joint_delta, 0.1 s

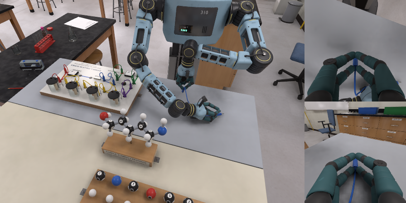R joints 51 13 -83 60 139 -52 -12, 420 136 877, -26 91 -31, 96 28 0, 0, tips 19 -6 132, 19 7 132, -19 10 132, -19 -10 132. L joints 66 15 -88 117 -111 96 -164, 283 -26 929, -4 0 -100, -8 100 0, 0, tips 19 5 130, 19 -5 130, -19 -8 131, -19 9 130. Torso joints 748. Base. Camera 1088 -139 1585, -71 -5 -70, -8 100 2

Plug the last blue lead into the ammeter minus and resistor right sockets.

R499499500499500500500500t500513493i500480489m500478489r500522489 Lt500491495i500516491m500519490r500482491 B500500500
